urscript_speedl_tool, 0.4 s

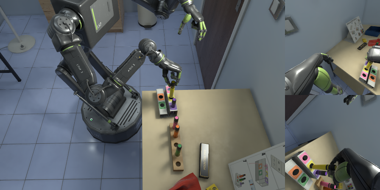R 120 793 629, 9 89 -44, 98 0 19, 6, tips 16 32 124, 16 62 125, 7 45 62, -10 42 56, -22 41 51. L 212 691 850, -21 90 -38, -88 0 47, 88, tips 15 5 124, 24 -98 125, 6 -98 125, -9 -40 66, -21 -39 60. Base. Camera 967, -2 81 58, 100 3 0

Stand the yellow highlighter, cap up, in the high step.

speedl(in_tool([0.023, 0.002, 0.026, -0.04, 0.04, 0.02]), a=5) # right
rq_move(255) # right
set_thumb([0.000, 0.000, 0.000]) # right
set_index([0.000, 0.000, 0.000]) # right
set_middle([0.000, 0.000, 0.000]) # right
set_ring([0.000, 0.000, 0.000]) # right
set_little([0.000, 0.000, 0.000]) # right
speedl(in_tool([0.000, 0.000, 0.000, 0.00, 0.00, 0.00]), a=5) # left
rq_move(21) # left
set_thumb([0.000, 0.000, 0.000]) # left
set_index([0.000, 0.000, 0.000]) # left
set_middle([0.000, 0.000, 0.000]) # left
set_ring([0.000, 0.000, 0.000]) # left
set_little([0.000, 0.000, 0.000]) # left
set_base([0.000, 0.000, 0.000])
